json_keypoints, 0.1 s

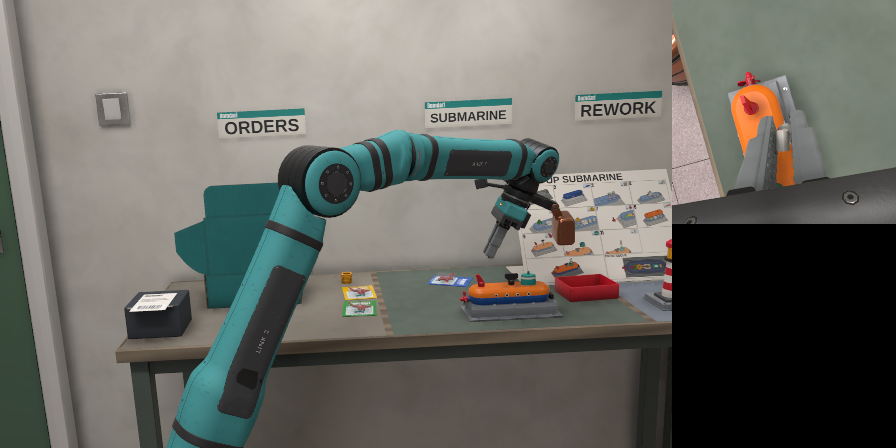R 311 -723 938, 14 40 -90, 94 -34 0, 13. Base. Camera -933 0 1310, 94 -27 -20, -29 -96 -5
{"arm": {"points": [294.1, -771.4, 1047.0, 296.1, -717.5, 938.5, 326.8, -728.8, 938.4]}, "base": [0.0, 0.0, 0.000]}

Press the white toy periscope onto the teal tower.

{"arm": {"points": [258.6, -825.5, 1041.2, 255.8, -773.3, 932.7, 275.9, -776.7, 932.5]}}
